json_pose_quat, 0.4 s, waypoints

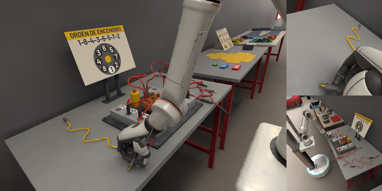R 519 163 826, -1 7 -100, 100 9 0, 0, tips 24 49 154, 26 80 156, 9 61 95, -14 58 85, -30 58 77. Base. Camera 158 475 1328, 61 -67 -43, -76 -65 -7
{"arm": {"position": [0.519, 0.163, 0.826], "rotation": [0.026, -0.674, -0.738, -0.024], "gripper": 0.000, "thumb": [0.024, 0.049, 0.154], "index": [0.026, 0.080, 0.156], "middle": [0.009, 0.061, 0.095], "ring": [-0.014, 0.058, 0.085], "little": [-0.030, 0.058, 0.077]}, "base": [0.000, 0.000, 0.000]}

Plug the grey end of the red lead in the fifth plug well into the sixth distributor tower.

{"arm": {"position": [0.526, 0.158, 0.865], "rotation": [0.014, -0.664, -0.747, -0.025], "thumb": [0.029, 0.076, 0.139], "index": [0.032, 0.054, 0.139], "middle": [0.009, 0.063, 0.090], "ring": [-0.014, 0.059, 0.080], "little": [-0.030, 0.059, 0.073]}}
